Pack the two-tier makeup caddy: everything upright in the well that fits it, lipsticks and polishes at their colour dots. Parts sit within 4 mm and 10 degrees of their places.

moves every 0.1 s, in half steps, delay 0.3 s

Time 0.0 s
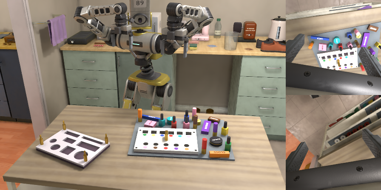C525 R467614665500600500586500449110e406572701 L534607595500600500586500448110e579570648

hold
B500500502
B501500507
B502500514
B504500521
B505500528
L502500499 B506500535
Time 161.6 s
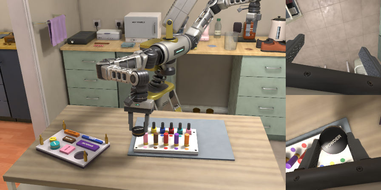C525 R488658504495598483404500527053e452615574 L664607699500600500562500579110e616571750

R394500486
R396502486
R397506485
R402524485
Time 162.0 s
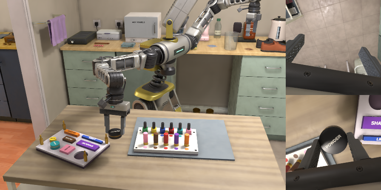C525 R464658501496598483404500527053e447614579 L664607699500600500562500579110e616571750

R412544487
R436560491
R462568494
R482556495
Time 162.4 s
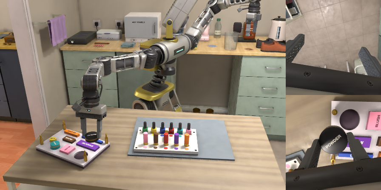C525 R441660497496598483404500527053e448614578 L664607699500600500562500579110e616571750

R495536498
R500518500
hold
hold
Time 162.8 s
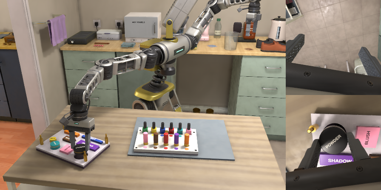C525 R431673496495598483404500527053e450616575 L664607699500600500562500579110e616571750

hold
hold
R499504503
R499506503
R498506501
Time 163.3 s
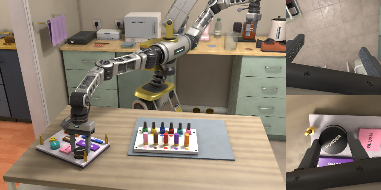C525 R431676496495598483404500527053e450616575 L664607699500600500562500579110e616571750

R500508500
R502508499
R502508499
R500508500
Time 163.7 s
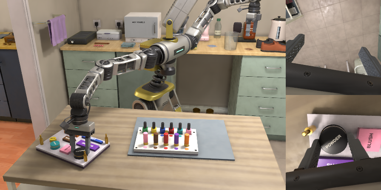C525 R431677496495598483404500527053e450616575 L664607699500600500562500579110e616571750

R498506501
hold
R500502500
hold
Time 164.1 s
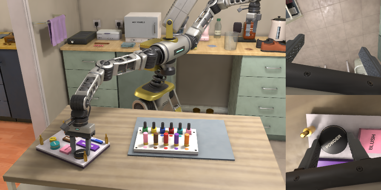C525 R431679496495598483404500527053e450617575 L664607699500600500562500579110e616571750

hold
R500502500500500500509
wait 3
R500492500
R500478500
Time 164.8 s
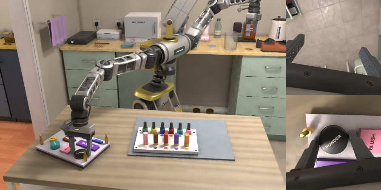C525 R431679496495598483404500527062e450617575 L664607699500600500562500579110e616571750

R511458504502500499500e493500508
R528440509504498498500
R553440514506498499500
R577456521508496498500
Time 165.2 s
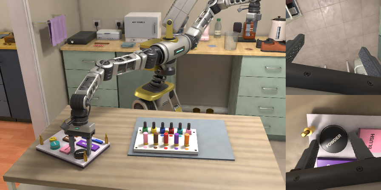C525 R431677496495598483404500527062e450616575 L664607699500600500562500579110e616571750

R593474527510494497465
R600486528512494497500
R600494528512496497500
R601496530512496497500
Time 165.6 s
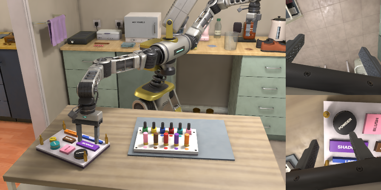C525 R442665499496599487403500525062e448615578 L664607699500600500562500579110e616571750

R601496530512494497500
R601496530512494497500
R602496529512494497500
R600496528512496497500
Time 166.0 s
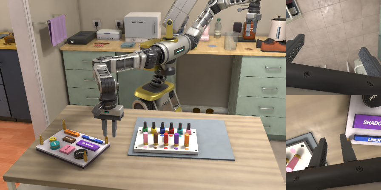C525 R464663506498600495402500522027e448614578 L664607699500600500562500579110e616571750

R600496528512496497500
R600496528512494497500
R598498529513494498500
R598500529513494498500
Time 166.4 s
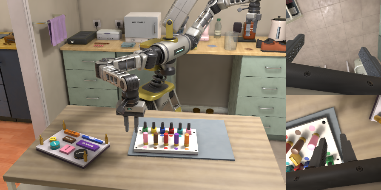C525 R486662512500600503402500518027e452615574 L664607699500600500562500579110e616571750

R593508527510496497500
R577520523508496498500
R554528516506496499500
R528530509505498497500
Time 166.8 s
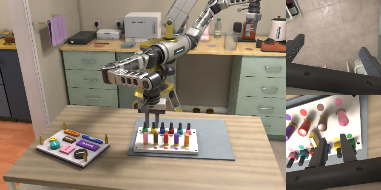C525 R508661519501599512401500513027e461619566 L664607699500600500562500579110e616571750

R508522503504500498500
R500510500
hold
hold
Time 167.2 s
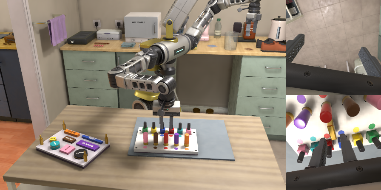C525 R521667522502598517401500511027e468622562 L664607699500600500562500579110e616571750

R500518500
R500534500
R500538500
R500534500
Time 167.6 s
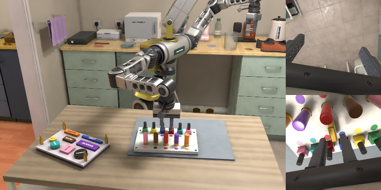C525 R521668522502598518401500511027e468622562 L664607699500600500562500579110e616571750

R500524500
R500512500
R500506500
hold
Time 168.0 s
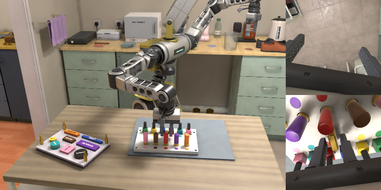C525 R521675523502598518401500511027e467623562 L664607699500600500562500579110e616571750

hold
R500500500500500500473
hold
hold
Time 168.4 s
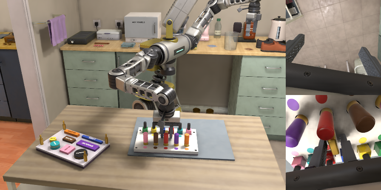C525 R521677523502598518401500511027e467623562 L664607699500600500562500579110e616571750

hold
R500498500
R500490500500498500500
R500478500500496500500
R497460499500486500500
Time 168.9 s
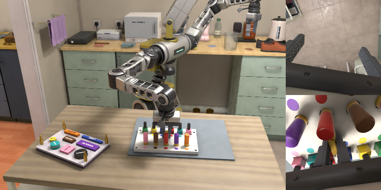C525 R521677523502598518401500511013e467623562 L664607699500600500562500579110e616571750

R494448501500474500500
R485442501500466500500
R478444500500464500500
R468452498500464500500
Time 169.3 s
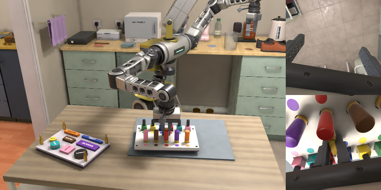C525 R520672522500598518400500503014e468623562 L664607699500600500562500579110e616571750

R462460498500464500500
R454470497500464500500
R450476497500464500500
R448482498502464499500
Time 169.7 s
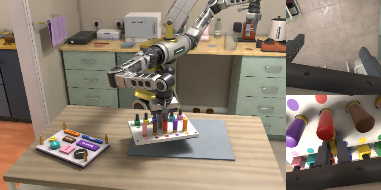C525 R514661522495598517403500475014e467621562 L664607699500600500562500579110e616571750

R446488499502464499500
R445492497500464500500
R445494497500464500500
R447496496501466502500
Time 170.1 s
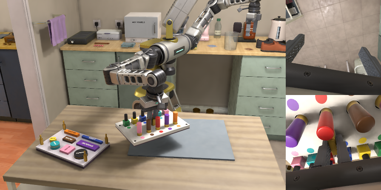C525 R503657521491598516414500449014e462619565 L664607699500600500562500579110e616571750

R445496497501466502500e476496518
R445496497500464500500e473500522
R447496496500464500500
R447496496500464500500
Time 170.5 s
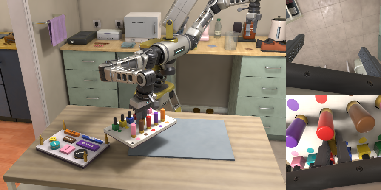C525 R491657520487598513431500427014e456616570 L664607699500600500562500579110e616571750

R447496496500464500500
R446494499501464502500
R446494499499464503500
R447494496500464500500
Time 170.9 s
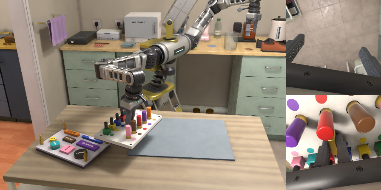C525 R479657519485598508454501411014e451616575 L664607699500600500562500579110e616571750

R447494496500464500500
R447496496500464500500
R447494496500464500500
R447494496500464500500e484498523
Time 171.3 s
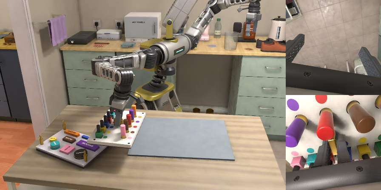C525 R467657519483598504481500402014e446614580 L664607699500600500562500579110e616571750

R447496496499464503500e484504523
R447494496499464503500
R448494498500464500500
R450496497500464500500
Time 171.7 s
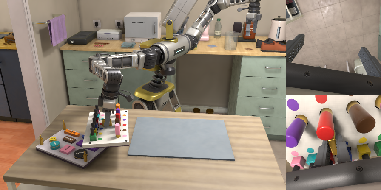C525 R455657518483598499509500400014e442612586 L664607699500600500562500579110e616571750

R447496496500464500500
R447494496501464502500
R448494498501464502500
R450494497498464501500
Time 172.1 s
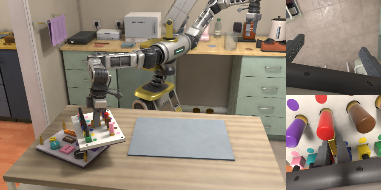C525 R444657517484598494537500407014e439612590 L664607699500600500562500579110e616571750

R450496497498464501500
R450498497500464500500
R450500497500464500500
R453504498499464503500e497514499
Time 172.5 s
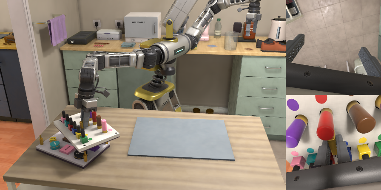C525 R432657516486598489561500421014e438611593 L664607699500600500562500579110e616571750

R459506497499466503500e499516498
R474508497500474500500e502506495
R488508499500484500500
R498504501
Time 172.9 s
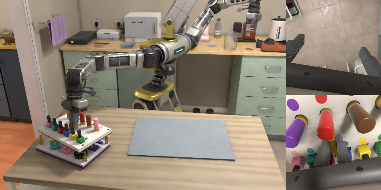C525 R421658515489598486581500441014e437613594 L664607699500600500562500579110e616570750

R499498503498498501500
hold
hold
hold
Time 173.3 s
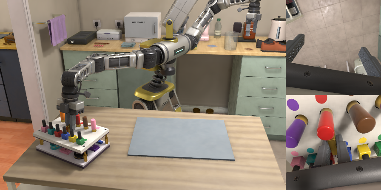C525 R419661515491598485586500450014e437614593 L664607699500600500562500579110e616571750

hold
hold
R503494501
hold
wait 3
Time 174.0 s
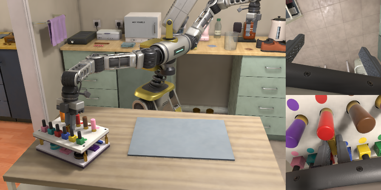C525 R419661515491598485586500450014e437614594 L664607699500600500562500579110e616571750

R498498501
R499502503
R501504502
R501506502
R500506500
R498506501
